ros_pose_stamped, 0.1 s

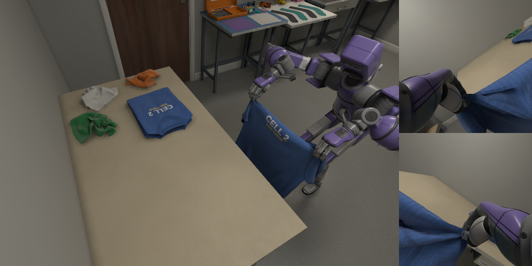R 597 -190 962, 34 0 -94, 94 0 34, 0, tips 15 46 121, 19 58 125, 5 59 126, -13 53 122. L 597 220 962, 34 0 -94, -94 0 -34, 0, tips 14 -46 121, 16 -60 125, 3 -57 124, -13 -53 122. Base. Camera 1316 492 1697, -34 -59 -73, -88 48 2
right_pose: {position: {x: 0.5971, y: -0.1899, z: 0.9615}, orientation: {x: 0.696, y: 0.697, z: 0.123, w: 0.122}}
right_gripper: {position: 0.0000}
right_thumb: {thumb_x: 0.0153, thumb_y: 0.0463, thumb_z: 0.1207}
right_index: {index_x: 0.0192, index_y: 0.0584, index_z: 0.1251}
right_middle: {middle_x: 0.0046, middle_y: 0.0586, middle_z: 0.1259}
right_ring: {ring_x: -0.0127, ring_y: 0.0527, ring_z: 0.1219}
left_pose: {position: {x: 0.5967, y: 0.2196, z: 0.9624}, orientation: {x: -0.695, y: 0.697, z: -0.124, w: 0.123}}
left_gripper: {position: 0.0000}
left_thumb: {thumb_x: 0.0144, thumb_y: -0.0460, thumb_z: 0.1211}
left_index: {index_x: 0.0161, index_y: -0.0603, index_z: 0.1255}
left_middle: {middle_x: 0.0031, middle_y: -0.0566, middle_z: 0.1242}
left_ring: {ring_x: -0.0128, ring_y: -0.0528, ring_z: 0.1217}
base: {forward: 0.0000, left: 0.0000, turn_left: 0.000}

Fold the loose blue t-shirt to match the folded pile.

right_pose: {position: {x: 0.5970, y: -0.1901, z: 0.9628}, orientation: {x: 0.696, y: 0.696, z: 0.124, w: 0.122}}
right_thumb: {thumb_x: 0.0196, thumb_y: 0.0719, thumb_z: 0.1064}
right_index: {index_x: 0.0197, index_y: 0.0370, index_z: 0.1151}
right_middle: {middle_x: 0.0049, middle_y: 0.0460, middle_z: 0.1196}
right_ring: {ring_x: -0.0127, ring_y: 0.0526, ring_z: 0.1219}
left_pose: {position: {x: 0.5965, y: 0.2194, z: 0.9629}, orientation: {x: -0.695, y: 0.697, z: -0.124, w: 0.123}}
left_thumb: {thumb_x: 0.0194, thumb_y: -0.0733, thumb_z: 0.1051}
left_index: {index_x: 0.0202, index_y: -0.0361, index_z: 0.1152}
left_middle: {middle_x: 0.0042, middle_y: -0.0485, middle_z: 0.1200}
left_ring: {ring_x: -0.0128, ring_y: -0.0537, ring_z: 0.1217}
base: {forward: 0.0002, left: 0.0000, turn_left: 0.000}
